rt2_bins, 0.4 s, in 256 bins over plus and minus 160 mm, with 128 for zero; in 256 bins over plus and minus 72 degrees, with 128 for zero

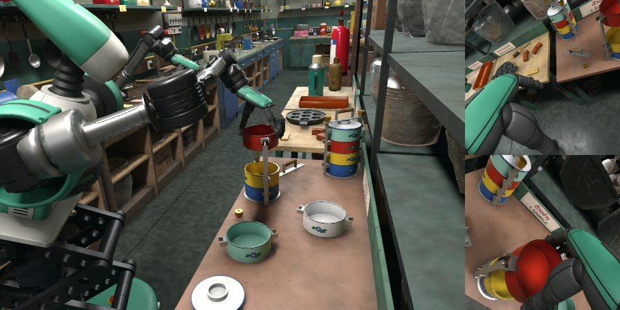R 611 83 201, -6 -12 -99, 94 -34 -1, 96, tips 15 -12 123, 21 106 124, 4 103 126, -12 99 122, -28 97 106. L 425 362 275, 0 0 -100, -100 0 0, 96, tips 15 12 123, 23 -106 124, 6 -106 125, -10 -40 66, -22 -39 60. Base. Camera 433 -803 507, 10 92 -38, 99 -13 -6

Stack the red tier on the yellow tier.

0 128 128 122 128 128 128 25 128 128 128 128 128 128 128 128 128 128 128 128 128 128 128 128 128 128 128 128 128 0 128 128 128 128 128 128 128 128 128 128 128 128 128 128 128 128 128 128
